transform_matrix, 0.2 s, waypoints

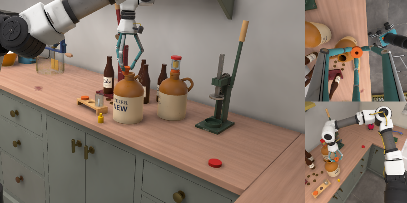R 474 -368 267, 0 0 -100, -50 87 0, 35, tips 0 -22 198, 21 13 199, -21 13 199. Camera -819 -858 598, 91 26 -33, 29 -95 7
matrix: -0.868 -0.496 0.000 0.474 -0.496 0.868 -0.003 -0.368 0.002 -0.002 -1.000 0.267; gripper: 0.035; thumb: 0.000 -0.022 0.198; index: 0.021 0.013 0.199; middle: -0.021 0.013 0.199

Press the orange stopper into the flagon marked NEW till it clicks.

matrix: -0.868 -0.497 0.002 0.525 -0.497 0.868 -0.002 -0.359 -0.001 -0.003 -1.000 0.288; gripper: 0.020; thumb: 0.000 0.007 0.187; index: -0.018 -0.009 0.181; middle: 0.016 -0.010 0.181
